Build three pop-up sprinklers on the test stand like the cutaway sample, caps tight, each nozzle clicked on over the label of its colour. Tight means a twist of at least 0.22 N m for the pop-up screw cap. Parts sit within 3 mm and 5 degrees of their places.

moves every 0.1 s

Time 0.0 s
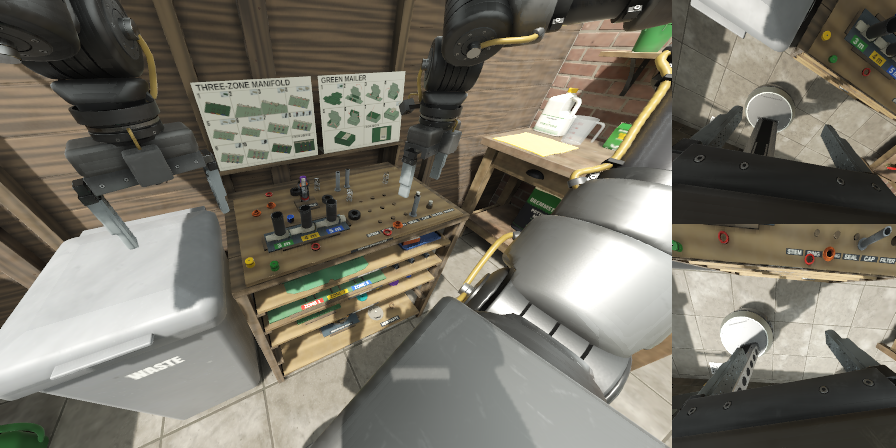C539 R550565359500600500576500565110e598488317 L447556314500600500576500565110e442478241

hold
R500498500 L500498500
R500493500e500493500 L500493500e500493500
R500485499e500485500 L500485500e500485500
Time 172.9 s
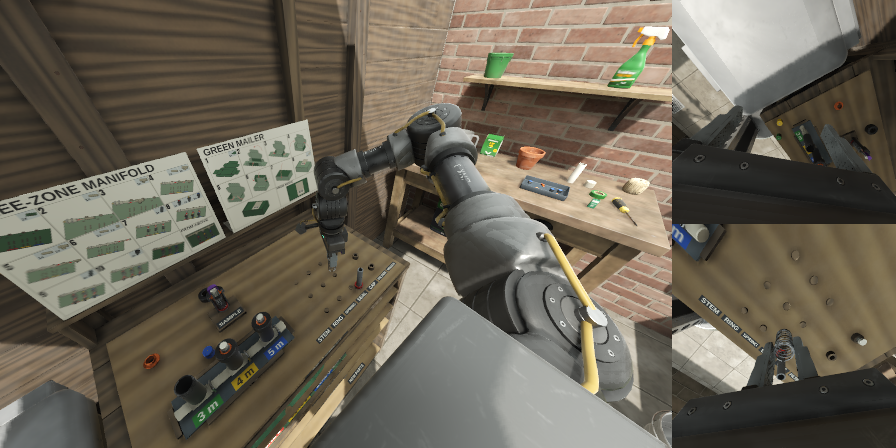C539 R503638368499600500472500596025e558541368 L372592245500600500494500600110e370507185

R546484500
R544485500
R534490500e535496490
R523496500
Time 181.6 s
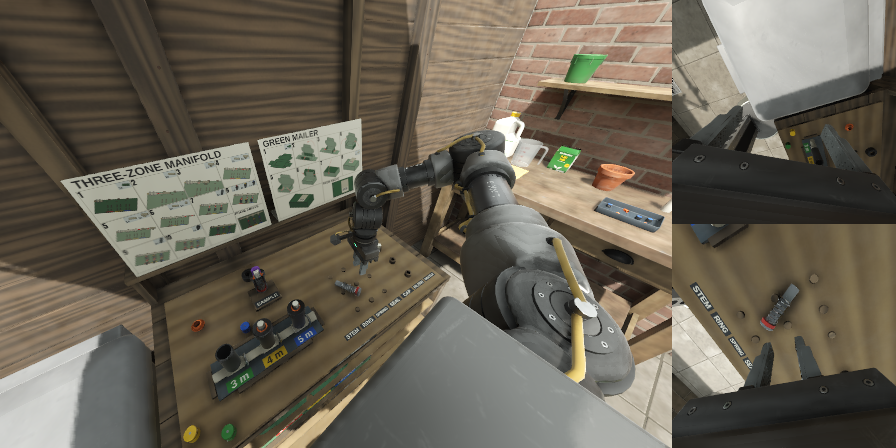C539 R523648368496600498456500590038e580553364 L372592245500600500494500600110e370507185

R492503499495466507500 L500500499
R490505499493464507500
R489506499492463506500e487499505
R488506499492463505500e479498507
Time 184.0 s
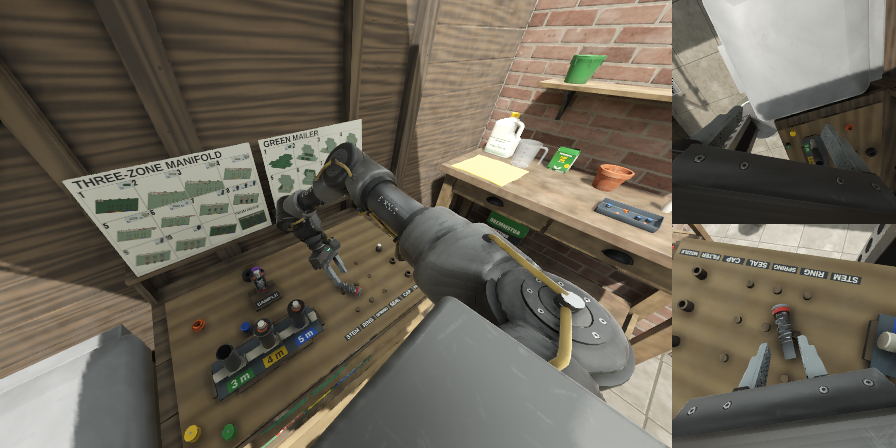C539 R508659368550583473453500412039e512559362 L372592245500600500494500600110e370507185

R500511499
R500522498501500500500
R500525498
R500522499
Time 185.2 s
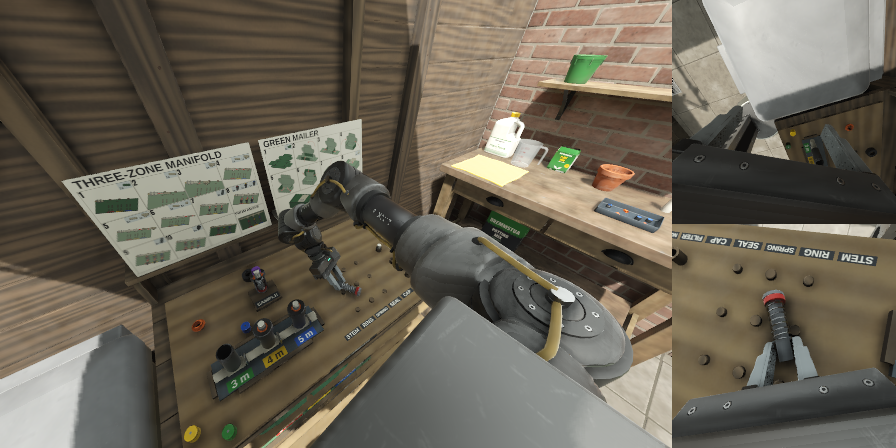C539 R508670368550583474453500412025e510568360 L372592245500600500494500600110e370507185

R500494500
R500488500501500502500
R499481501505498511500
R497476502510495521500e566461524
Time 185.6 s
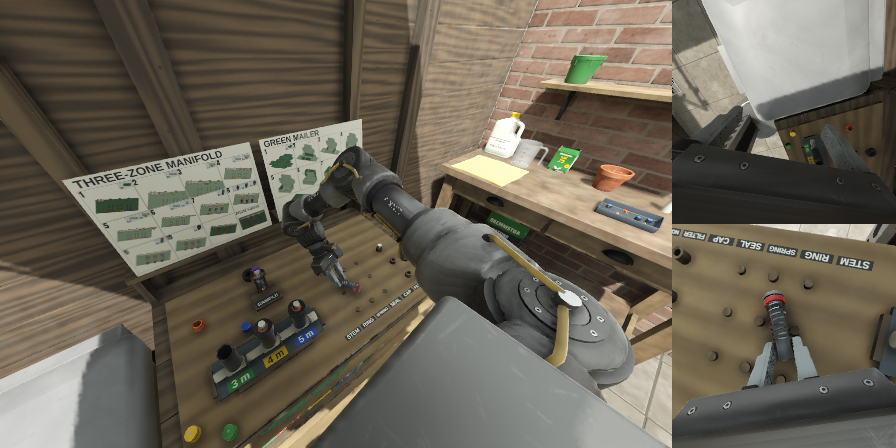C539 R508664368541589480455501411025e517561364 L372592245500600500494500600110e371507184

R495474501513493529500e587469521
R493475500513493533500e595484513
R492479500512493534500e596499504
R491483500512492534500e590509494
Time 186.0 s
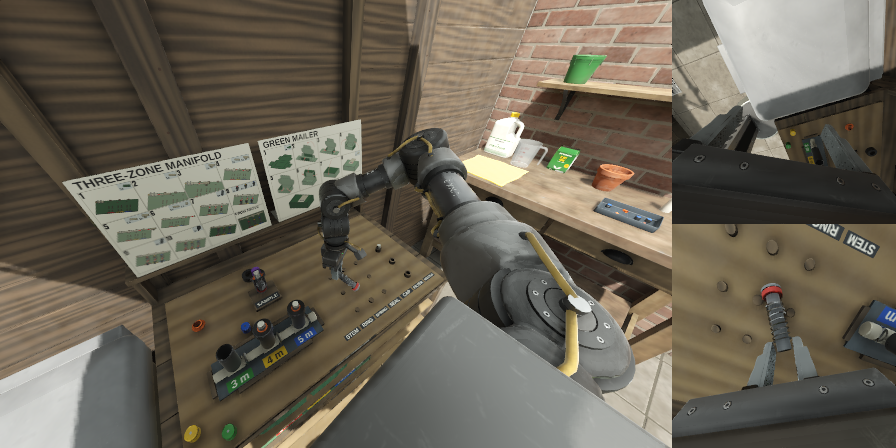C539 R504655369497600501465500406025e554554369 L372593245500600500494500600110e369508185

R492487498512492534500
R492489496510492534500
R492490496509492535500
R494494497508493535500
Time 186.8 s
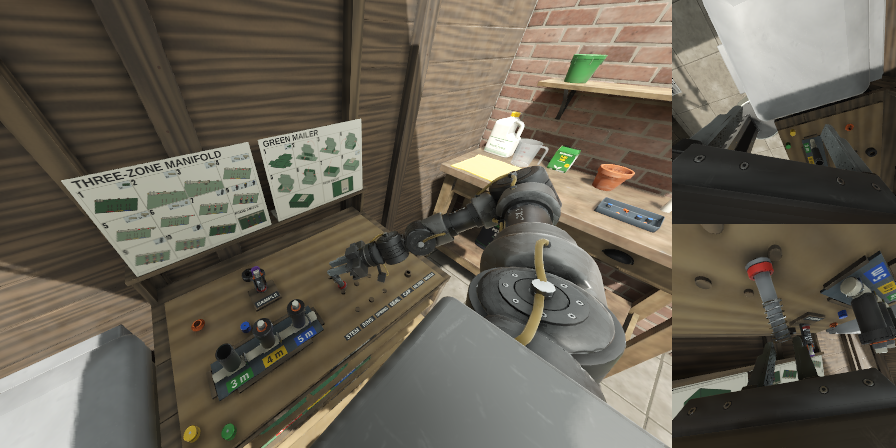C539 R499646367418555513484500401025e604567351 L372592245500600500494500600110e370507185

R499501499502497510500
hold
R500501499
hold
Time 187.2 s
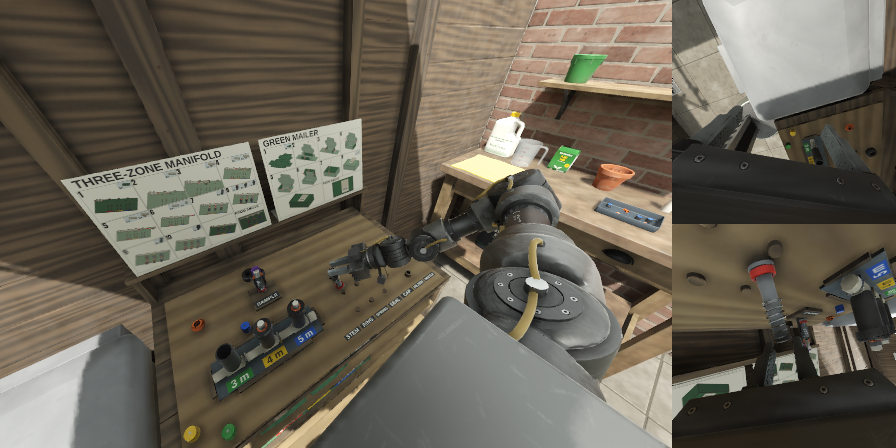C539 R499647367414550512486500401025e604569351 L372592245500600500494500600110e370507184

hold
hold
hold
R500506499
R500512499
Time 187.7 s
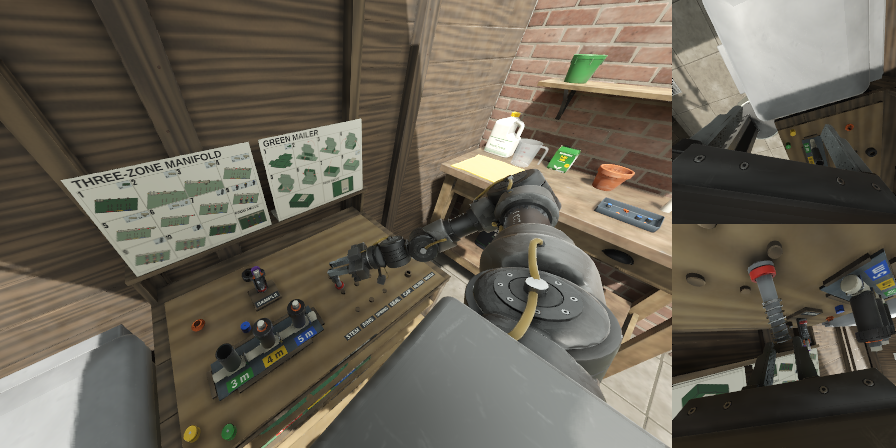C539 R499647367414550512486500401025e604569351 L372592245500600500494500600110e370507185

R500514499
R500513500
R499509500
R500504500
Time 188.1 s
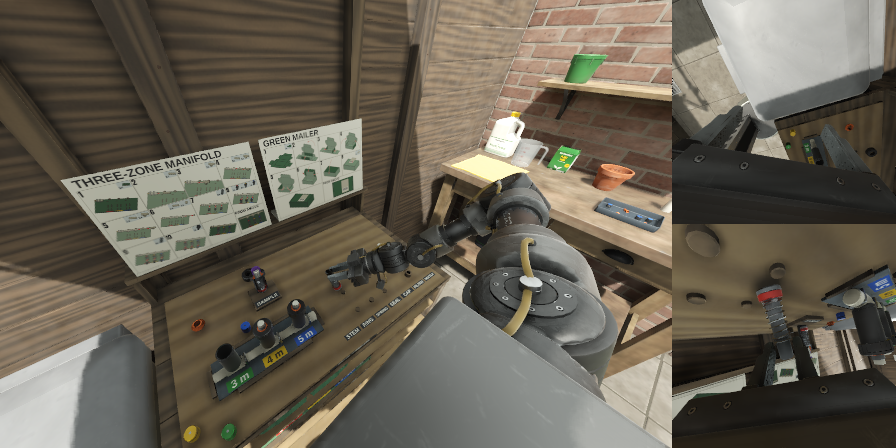C539 R499653367414550512486500401025e601572353 L372592245500600500494500600110e370507184

hold
R500500500500500500512
hold
hold
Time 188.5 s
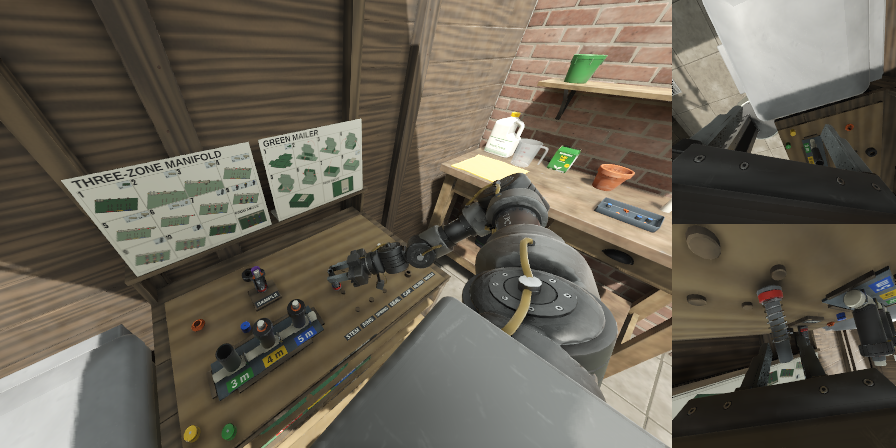C539 R499653367414550512486500401037e601572353 L372592245500600500494500600110e370507185

hold
R500499500
R500493499
R501485499
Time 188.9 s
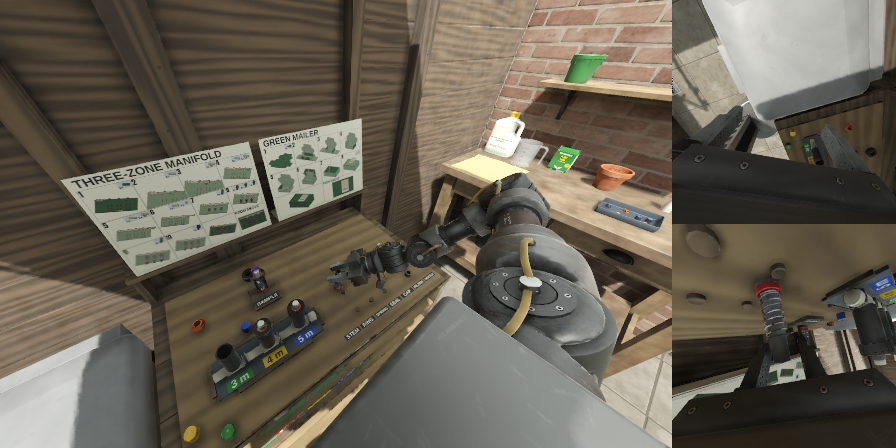C539 R499652367414550512486500401037e601571352 L372592245500600500494500600110e370507184

R501476500
R500470500
R500474500
R500481500
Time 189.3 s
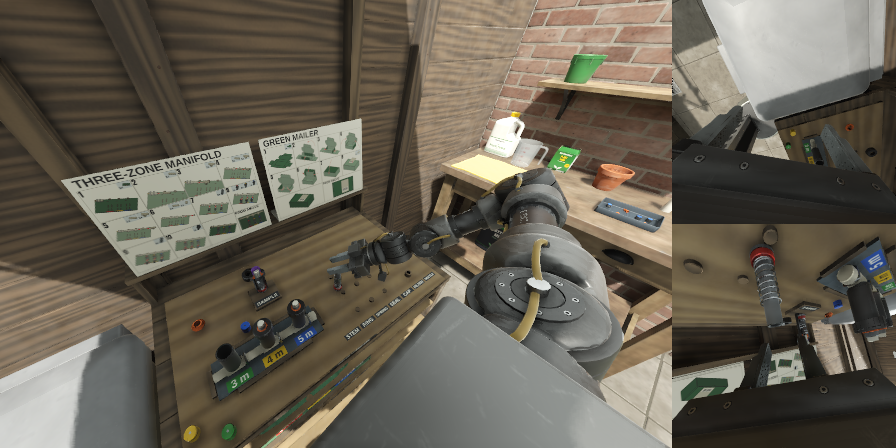C539 R499641367414550512486500401037e607567349 L372592245500600500494500600110e370507185

R500491500
R499497500
hold
hold
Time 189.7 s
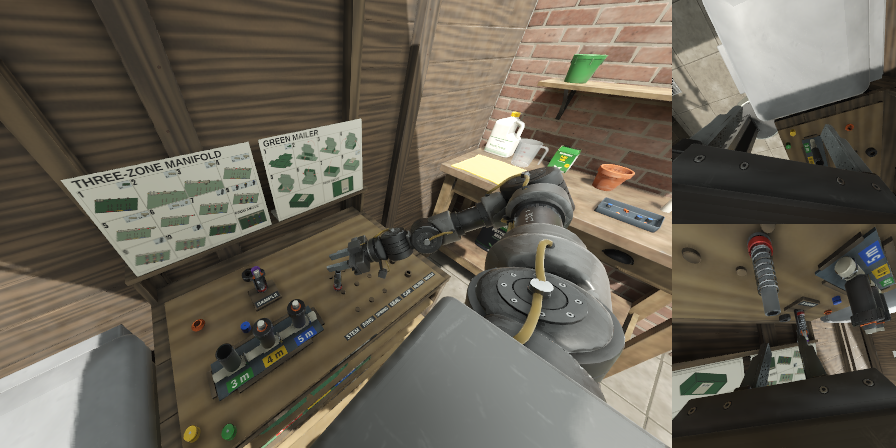C539 R499639367414550512486500401037e608566348 L372592245500600500494500600110e370507184

hold
hold
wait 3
R501501500499502495497
R502502500498503488500
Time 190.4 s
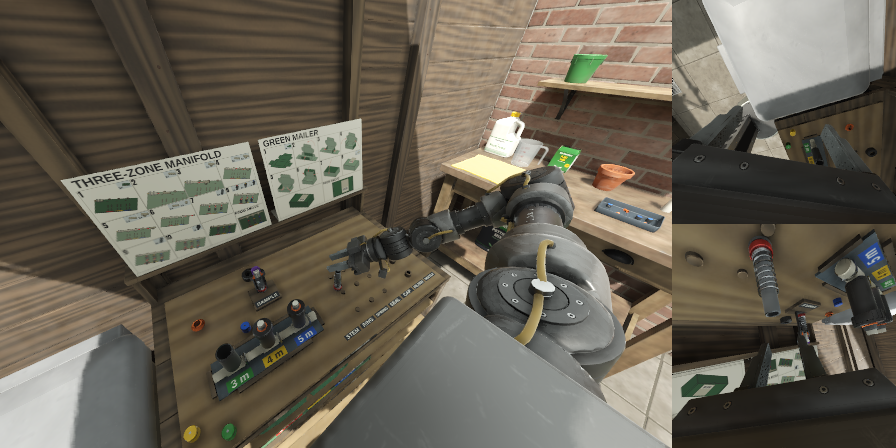C539 R499639367417555513484499401035e608566349 L372592245500600500494500600110e370507184

R503504500496506478500
R505506500494508469500
R507506500492510464500e452480532
R509504501490510463500e434473537
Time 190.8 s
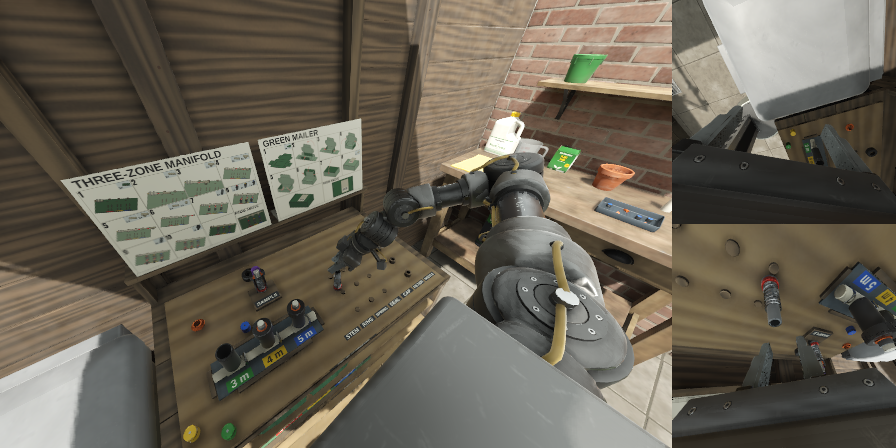C539 R501642366450585513472499404034e597561356 L372591245500600500494500600110e370507185

R510502501489511462500e420470535
R511502500489511464500e420471527
R509500499490509471500e433479517
R506499499492506479500
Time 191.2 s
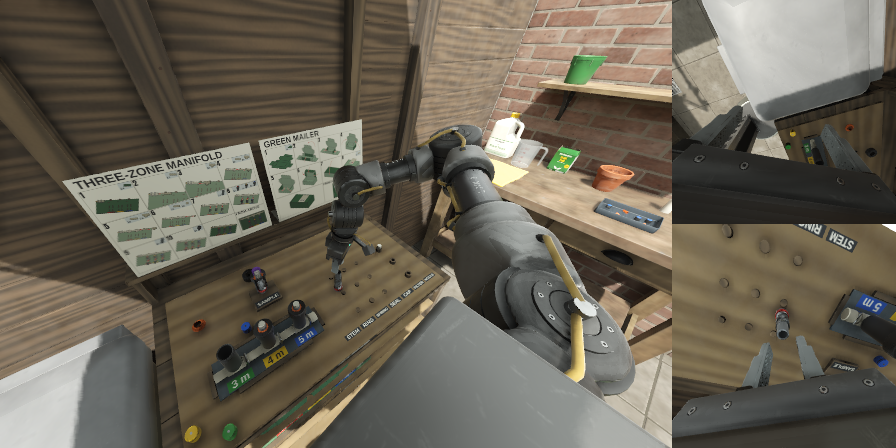C539 R506643366493600502459499409034e569551367 L372593245500600500494500600110e370508185

R503500498496503488500
hold
hold
hold
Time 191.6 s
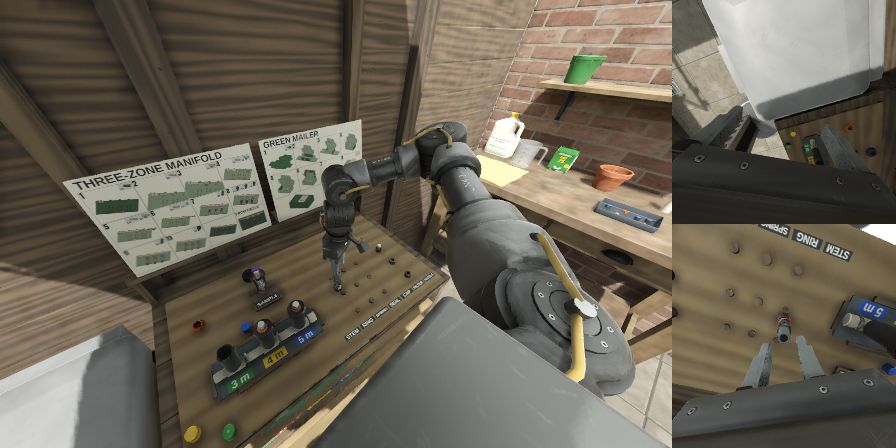C539 R505643366500600500458500409034e560550368 L372593245500600500494500600110e370507185

hold
hold
R500510500
R501520501499501500500
R501523501
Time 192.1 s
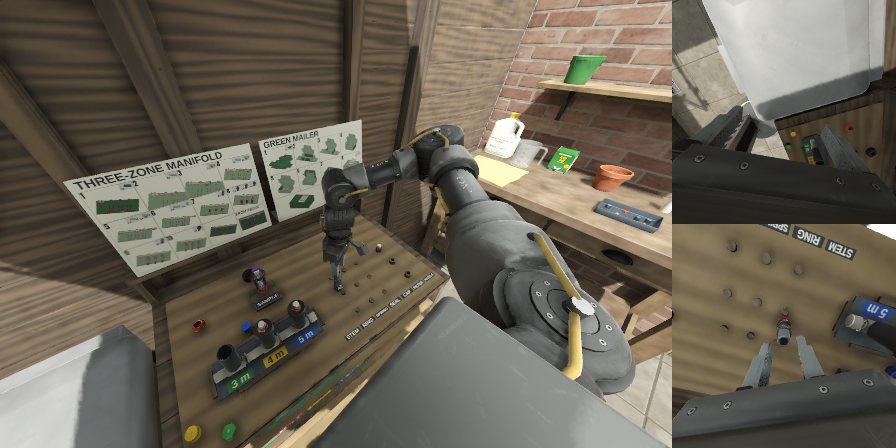C539 R506647366500600500457500410034e560552369 L372593245500600500494500600110e370507185

R500520500
R500513500
R500506499500500500479
hold
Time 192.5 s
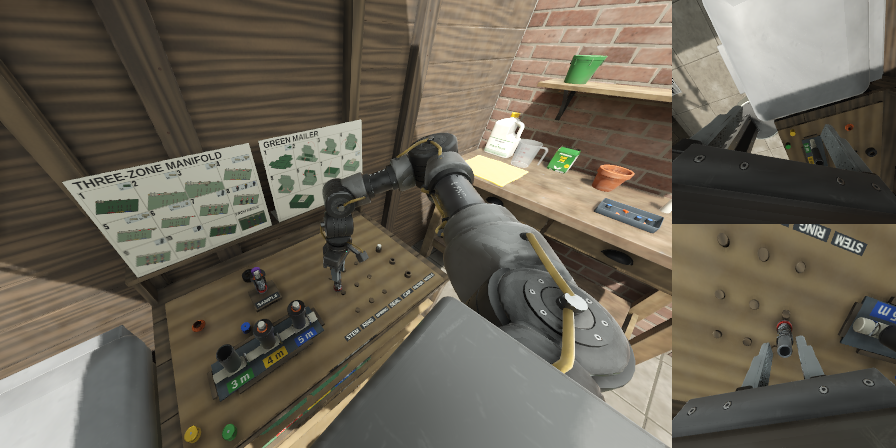C539 R506653366500600499457500410034e559556369 L372593245500600500494500600110e370507185

hold
hold
L500500500
hold
R500499500500500500494
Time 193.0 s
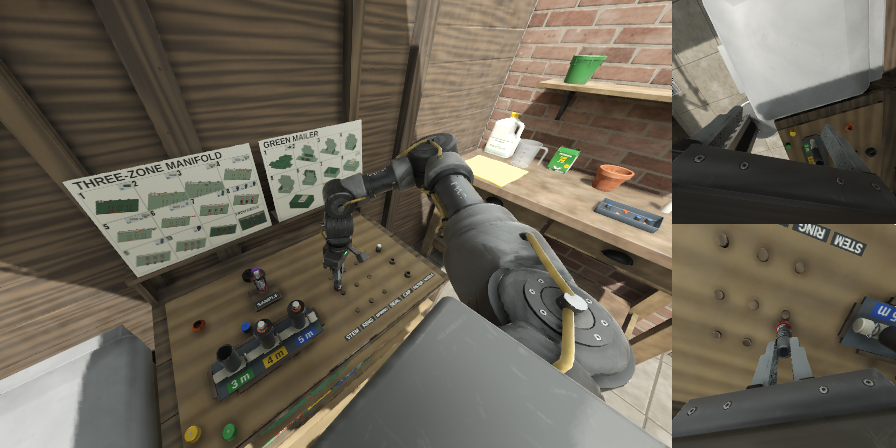C539 R506653366500600499457499410018e559556369 L372593245500600500494500600110e370508185

R500496500
R499491500500501500500
R494480497500510500500
R487469493500520500500
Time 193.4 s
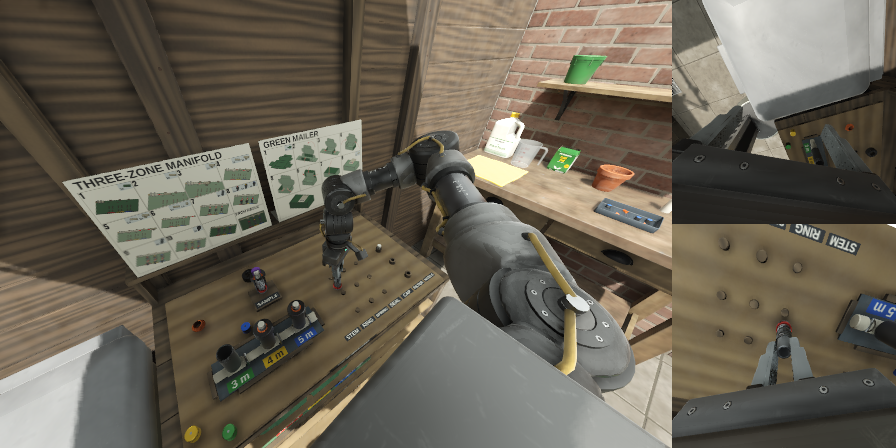C539 R505649366500600499452499412018e559554369 L372593245500600500494500600110e370508185

R475463487501524500500e481477500
R464464482500524500500e466469498
R459468478500523500500e459471496
R457470476500521500500e454470492
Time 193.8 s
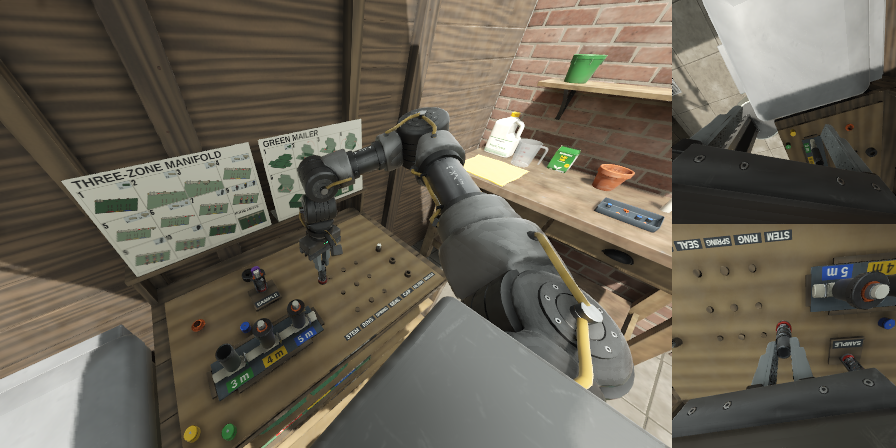C539 R491633359499600500425500434018e547542368 L372592245500600500494500600110e370507185

R457473474499519500500e454471489
R457475472499519500500e456476488
R460477470500518500500
R459478467500518500500e457480483
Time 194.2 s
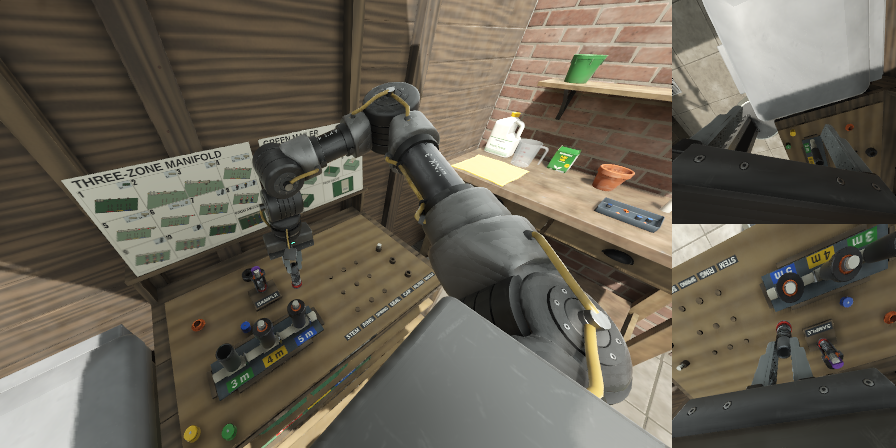C539 R473622347500600500409500458018e528531363 L372592245500600500494500600110e370507185

R460480464500518500500e456477478
R462482461500518500500e458482477
R464486458500518500500e459490478
R465489457500519500500e460495477
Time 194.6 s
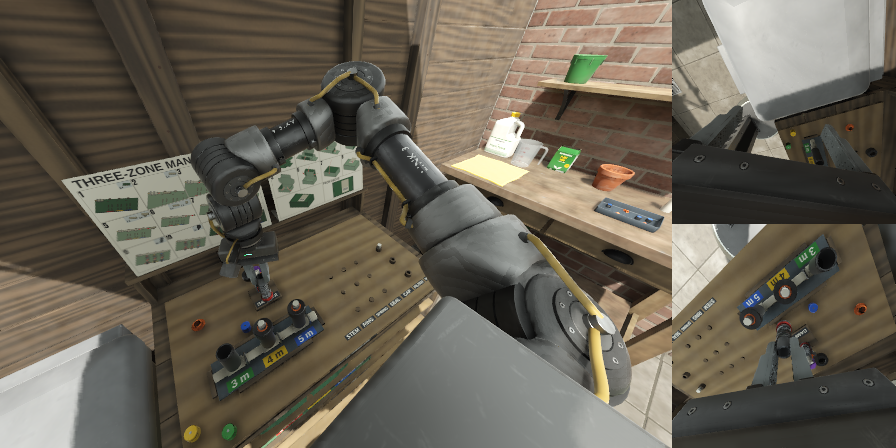C539 R456615331500600500401500483018e509524354 L372592245500600500494500600110e370507185

R467495455500520500500e459499475
R469501454500522501500e460503474
R471508456500525501500e463500471
R474512460499527500500e466504472
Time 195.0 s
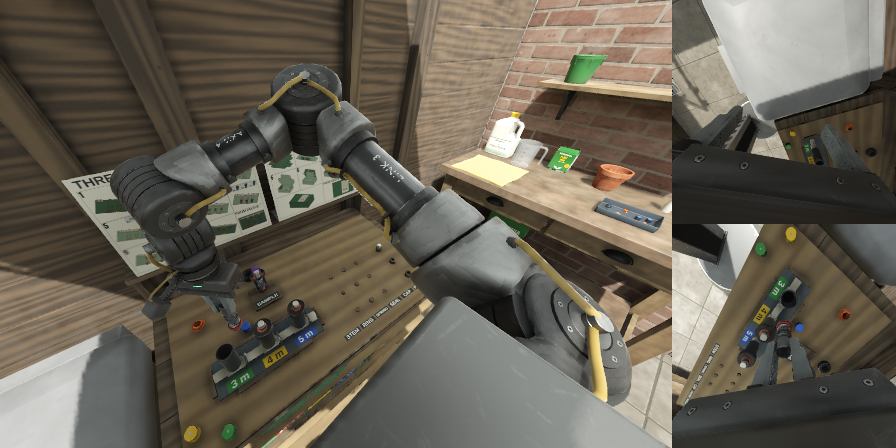C539 R442615312500600500401500516018e491524342 L372592245500600500494500600110e370507185

R483513473500524500500e476509482
R492511486500519501500
R498506496500511501500
R501502500
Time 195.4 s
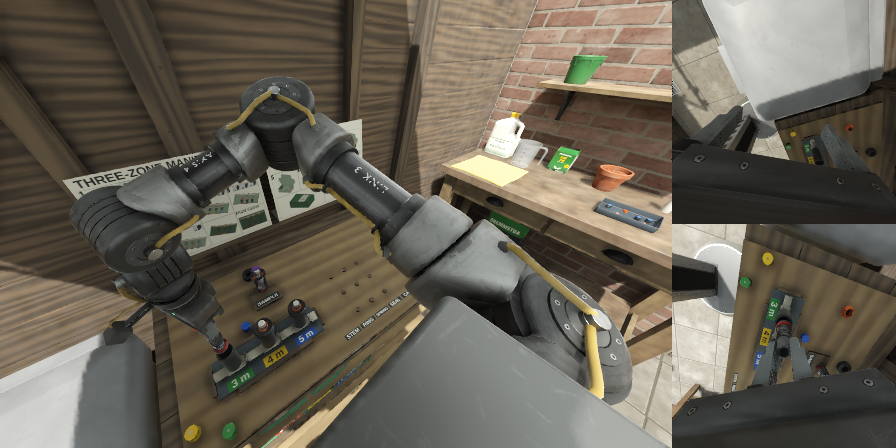C539 R438620304500600500409500542018e484527337 L372592245500600500494500600110e370507185

hold
hold
hold
hold
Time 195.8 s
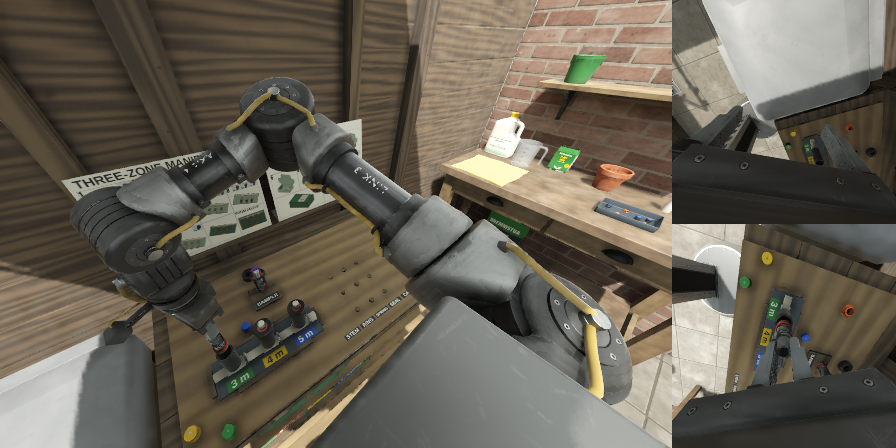C539 R438620304500600500410500543018e484528337 L372592245500600500494500600110e370507185

hold
hold
hold
R500509500
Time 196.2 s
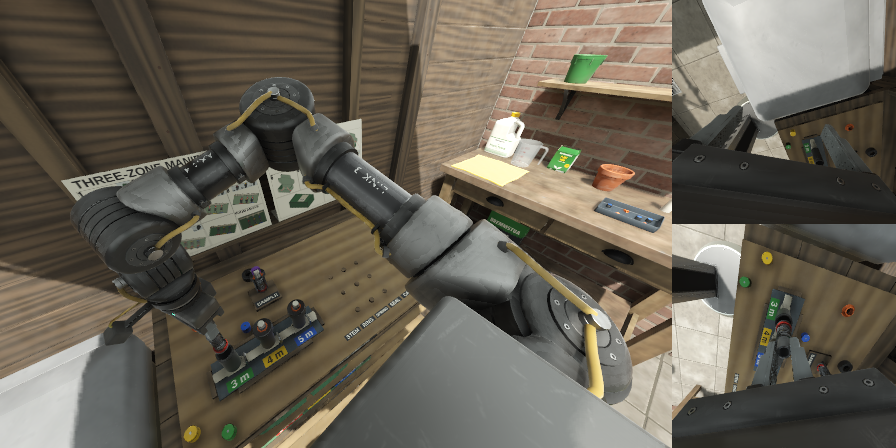C539 R438620304500600500410500543018e484528337 L372592245500600500494500600110e370507184

R500519500499499500500
R500522500
R500521500
R500528500
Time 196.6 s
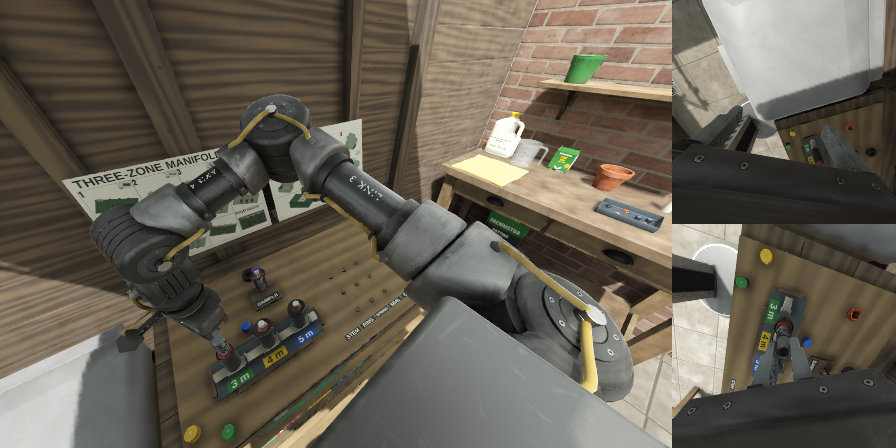C539 R438628304500600499409500542018e483534338 L372592245500600500494500600110e370507184

R501536500
R500534500
R500527499e493517496
R500515500e496507497
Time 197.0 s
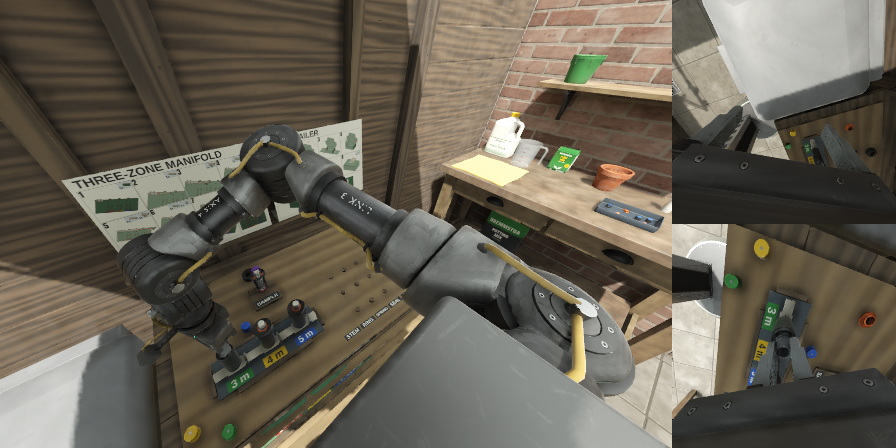C539 R438642304500600499409500542018e480544338 L372592245500600500494500600110e370507184

R500505500e498503498
hold
R501501500
hold
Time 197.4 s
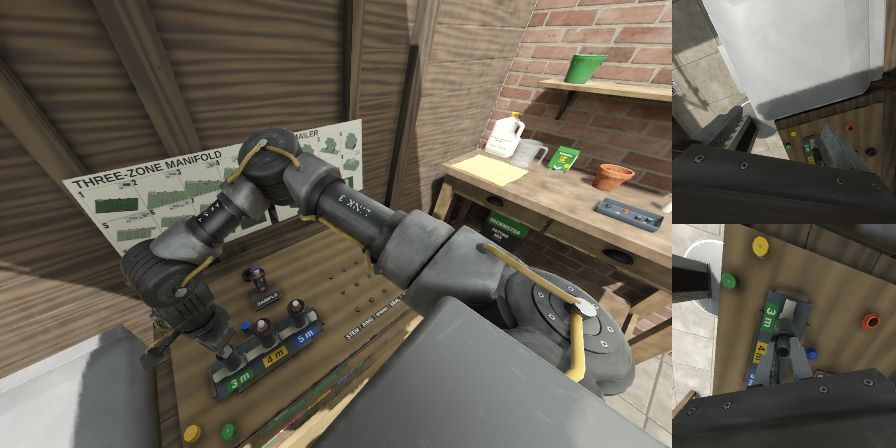C539 R437643304499600500409500542018e479544338 L372592245500600500494500600110e370507185

hold
R500501500500500499511
hold
hold
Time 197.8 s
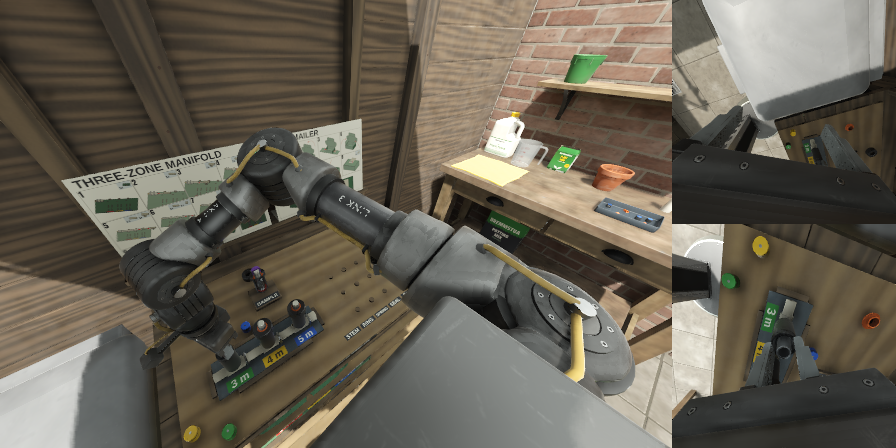C539 R437643304500600500409500542029e479544338 L372592245500600500494500600110e370507185

hold
R501493500
R501482500
R499478505500503500511
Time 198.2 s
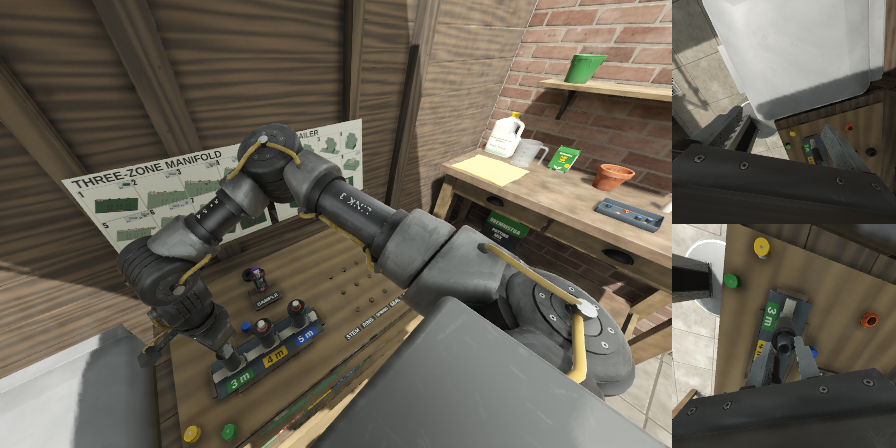C539 R438640304500600500409500542029e480542338 L372592245500600500494500600110e370507184

R496482512500508500500
R491489524500512500500
R486497538500514500500
R483505547500513500500
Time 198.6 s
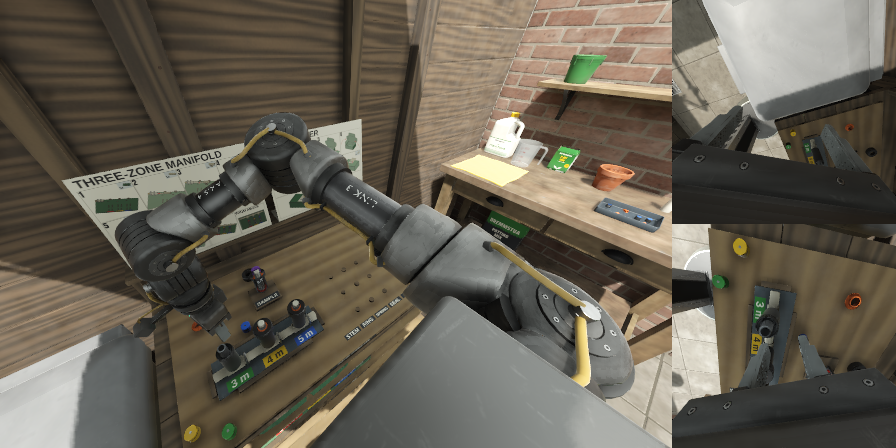C539 R434635314500600500417500555040e483540341 L372592245500600500494500600110e370507185

R482513551500512500500
R482519549500511500500
R482523549500511500500e493520497
R483526545501511501500e490522493
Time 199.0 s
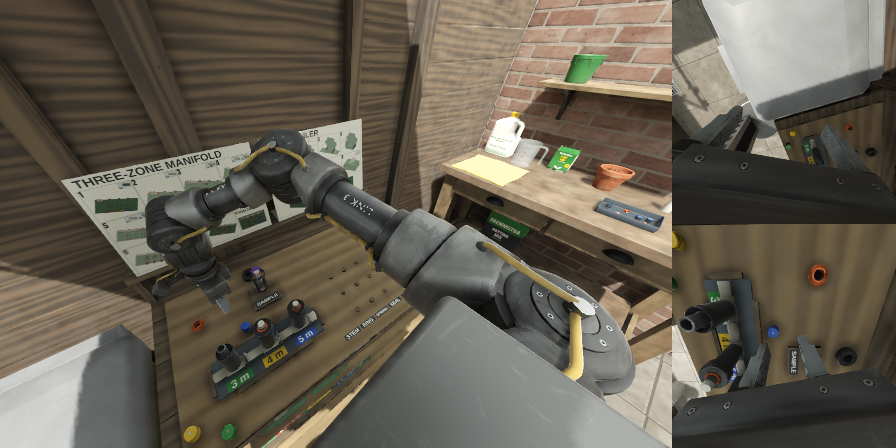C539 R427642335501600499428501569040e482547341 L372592245500600500494500600110e370507184

R484530543501512501500
R488530535501512500500
R492526521501510500500
R496518509501507501500
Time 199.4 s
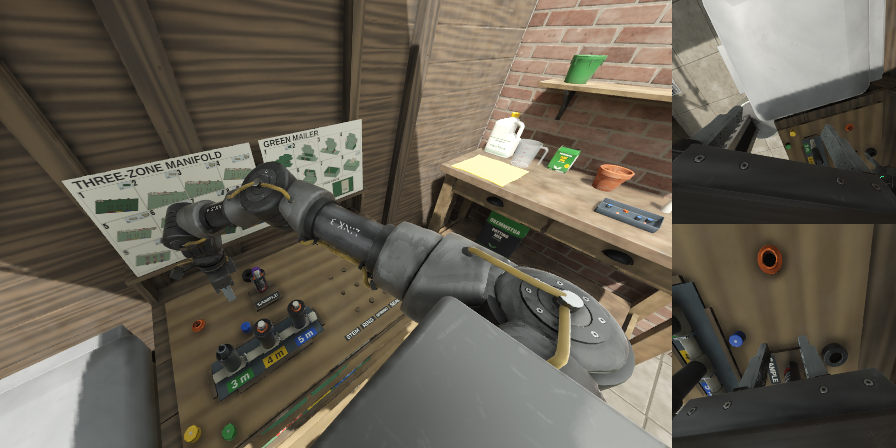C539 R422654350501600499440501580040e477559336 L372592245500600500494500600110e370507184

hold
R499501500
R500500499500500500500
hold
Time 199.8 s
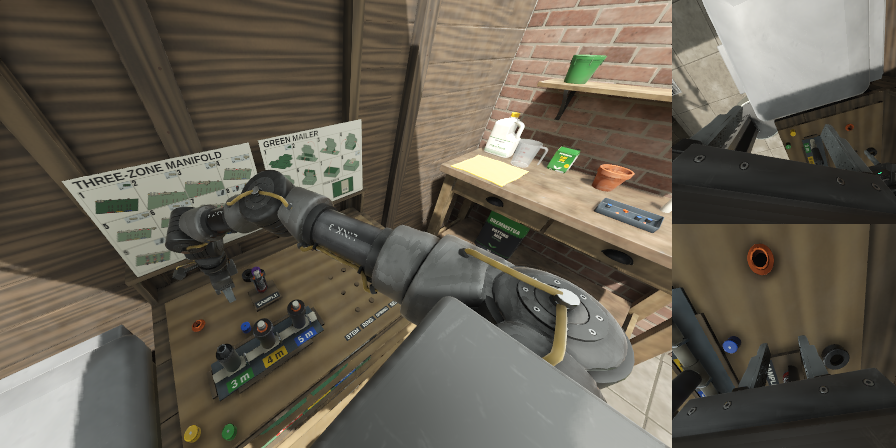C539 R421656351500600500443500582040e476561335 L372592245500600500494500600110e370507185

hold
L500500501 B500500506
B500500520
L500500499 B500500538
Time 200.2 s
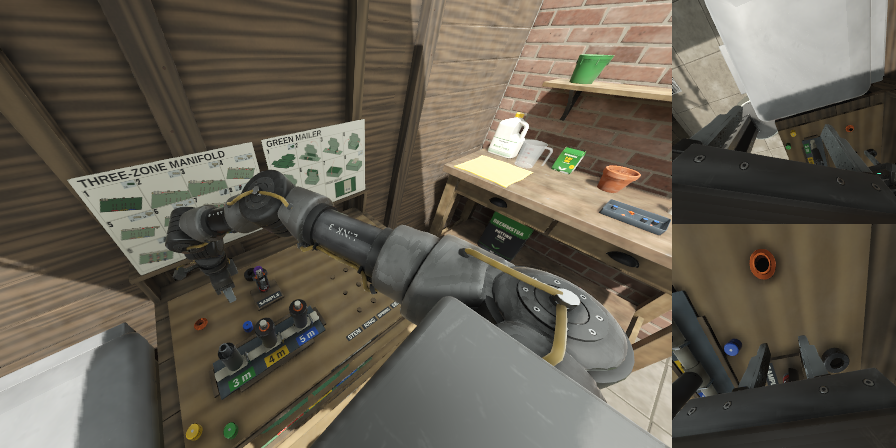C540 R421656350500600500443500582040e476561335 L372592245500600500494500600110e370507184

L499500497 B500500550
R498499497 B500500551
L499500497 B500500542
B500500523
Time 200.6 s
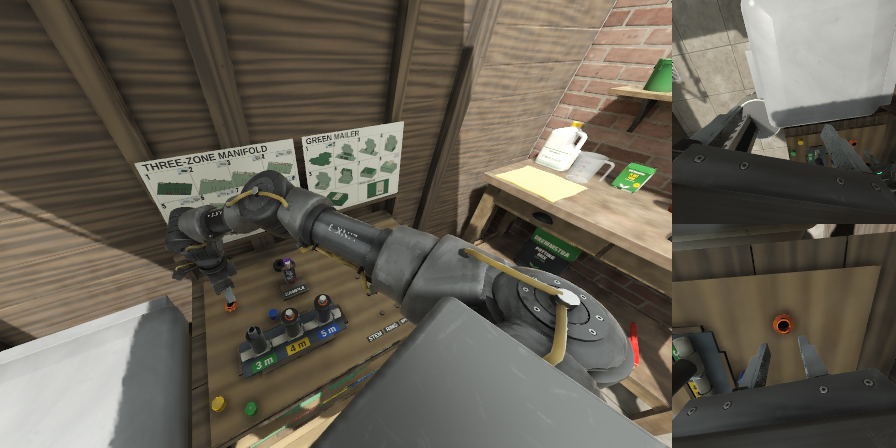C539 R421656351500600500442500582040e477561336 L372593245501600501494499600110e371507185

L503499503
R504501504 L504499506
L502499504
hold
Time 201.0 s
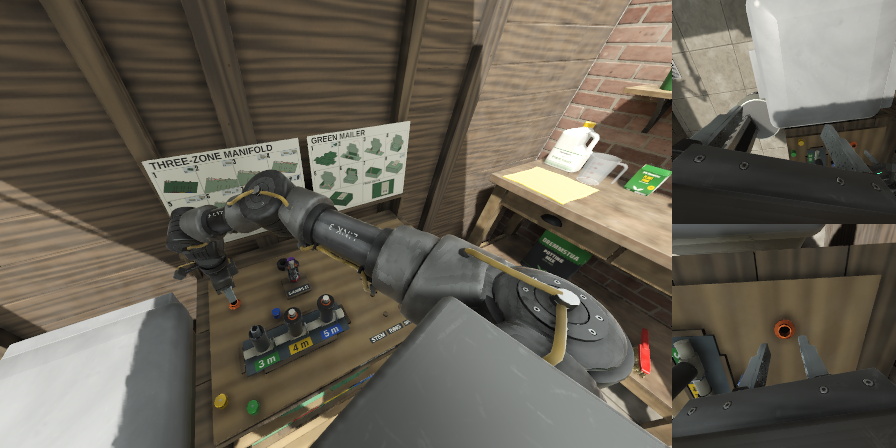C540 R421657350500600500443500582040e476561335 L372592245500600500494500600110e369507184

R498499498
hold
hold
hold
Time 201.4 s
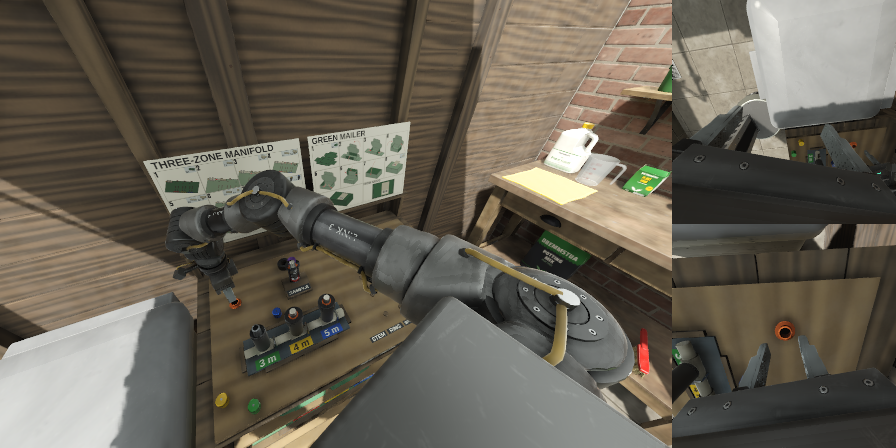C539 R421656351500600500443500582040e477561336 L372592245500600500494500600110e370507185

hold
hold
R500505499
R500510499
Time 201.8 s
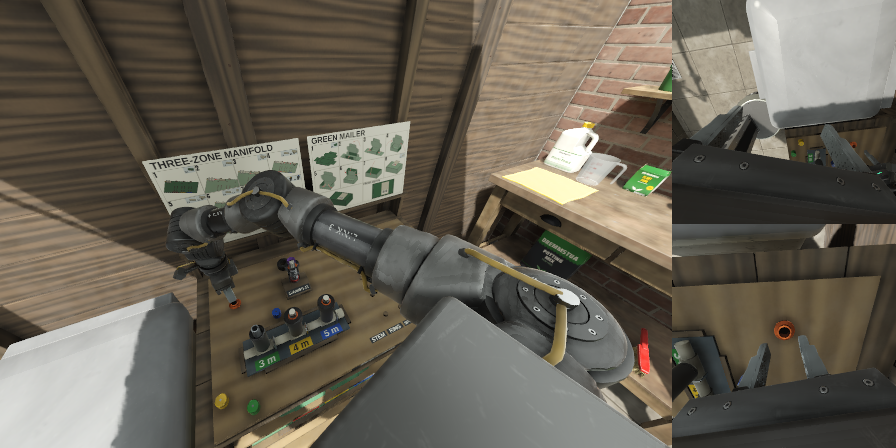C539 R421657351500600500443500582040e476562335 L372592245500600500494500600110e370507185

R500508500
hold
R500500501
hold
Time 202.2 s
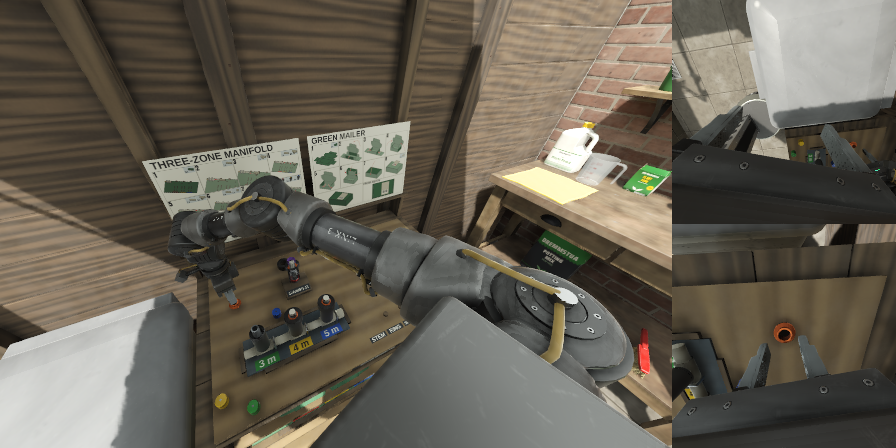C539 R421659350500600500443500582040e476564335 L372592245500600500494500600110e370507185

hold
hold
hold
R500510500
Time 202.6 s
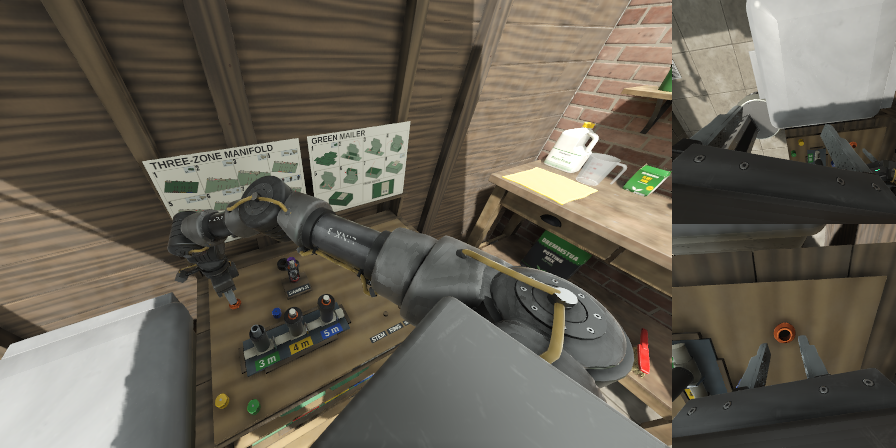C539 R421659351500600500443500582040e476564335 L372592245500600500494500600110e370507185

R499520500501501500500
R499524500
R499520500
R500513500
